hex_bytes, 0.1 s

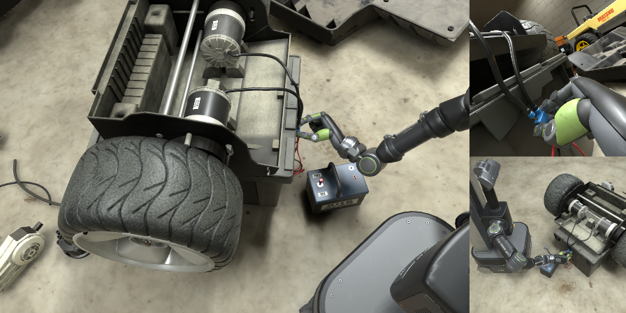R 95 888 561, -97 21 10, 5 -20 98, 14, tips 16 30 113, 26 60 112, 7 58 115, -12 48 55, -26 46 51. Camera 1119, -9 88 47, 99 10 0

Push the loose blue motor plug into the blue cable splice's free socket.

80D7FF7FE8017E97EFFFC800800800800800800800800800800800800800800800
